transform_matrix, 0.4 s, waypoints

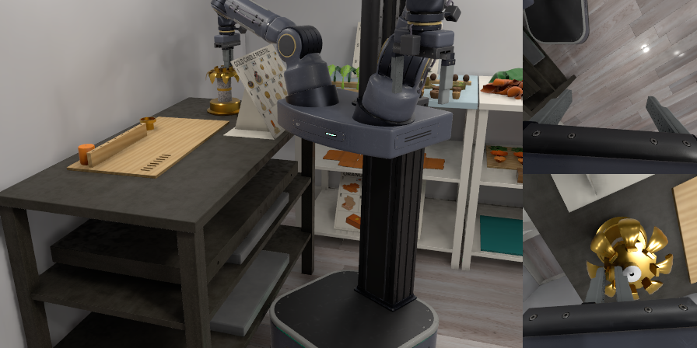R -66 -778 188, 0 0 -100, 96 28 0, 13. L 310 439 329, 0 0 -100, 9 100 0, 110. Base. Camera 1226 1123 581, -57 -74 -35, -79 61 -3
right matrix: -0.275 0.961 -0.001 -0.066 0.961 0.275 -0.003 -0.778 -0.003 -0.001 -1.000 0.188; gripper: 0.013
left matrix: -0.996 0.091 -0.004 0.310 0.091 0.996 0.000 0.439 0.004 -0.001 -1.000 0.329; gripper: 0.110
base: 0.000 0.000 0.000

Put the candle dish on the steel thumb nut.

right matrix: -0.277 0.961 0.000 -0.066 0.961 0.277 -0.003 -0.778 -0.003 -0.001 -1.000 0.195; gripper: 0.019
left matrix: -0.996 0.091 -0.006 0.310 0.091 0.996 -0.001 0.439 0.005 -0.002 -1.000 0.329
